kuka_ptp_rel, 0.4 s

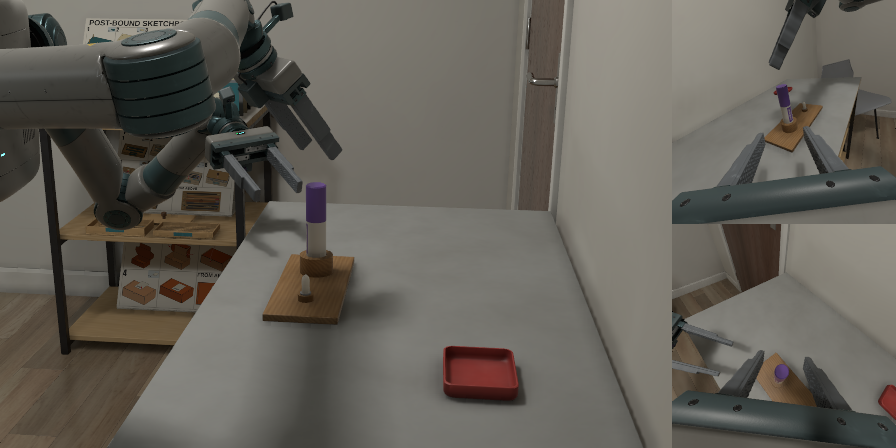R joints 95 30 -82 122 -112 75 57, 600 8 1003, 48 37 -79, 61 -79 0, 72. L joints 7 33 -1 135 72 -65 158, 520 145 893, 52 -79 -33, -84 -54 -5, 70. Torso joints 609. Base. Camera 678 -1363 1312, -3 95 -31, 100 4 0

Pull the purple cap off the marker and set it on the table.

R: PTP_REL {A1 -1.20, A2 -2.19, A3 -2.16, A4 -1.75, A5 -2.43, A6 1.15, A7 4.41}
L: PTP_REL {A1 4.97, A2 -6.21, A3 -7.48, A4 -4.75, A5 -6.78, A6 -0.73, A7 2.05}
